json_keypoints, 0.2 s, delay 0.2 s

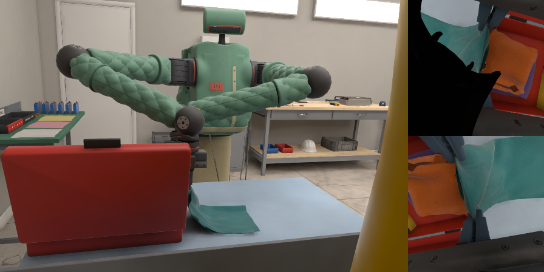R 770 -296 136, 5 -3 -100, 1 100 -3, 4. L 666 -299 135, 38 -3 -93, -1 -100 3, 3. Base. Camera 1623 -450 504, -95 23 -22, 22 97 4
{"right": {"points": [763.6, -293.0, 255.5, 769.8, -308.2, 136.0, 770.2, -284.7, 135.4]}, "left": {"points": [621.1, -295.6, 246.0, 666.0, -310.5, 135.2, 666.3, -287.7, 134.6]}, "base": [0.0, 0.0, 0.000]}

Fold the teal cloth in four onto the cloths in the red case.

{"right": {"points": [767.0, -342.1, 275.5, 773.2, -361.7, 156.8, 773.5, -341.8, 155.2]}, "left": {"points": [623.5, -344.2, 266.1, 668.9, -364.4, 156.5, 669.2, -344.5, 154.7]}}
